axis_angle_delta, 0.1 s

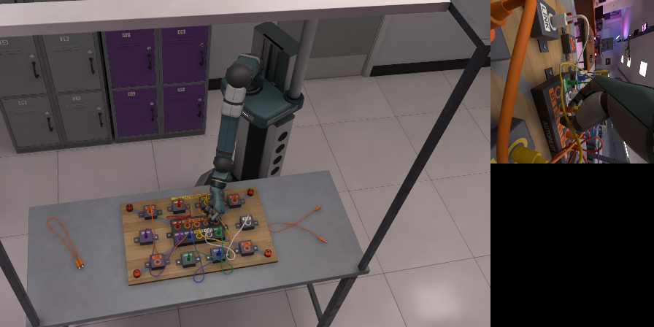R 547 357 60, 60 -12 -79, 24 97 4, 11, tips 15 28 124, 15 66 125, 6 43 73. Base. Camera 1313 1245 1846, -46 -44 -77, -76 64 10

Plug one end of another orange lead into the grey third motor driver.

position: -0.2 0.0 0.1; rotation: -0.48 -0.55 -0.68 0.1; gripper: 0.9; thumb: 0.0 0.1 0.0; index: 0.0 -0.1 0.0; middle: 0.0 0.0 0.1
base: 0.0 0.0 0.0
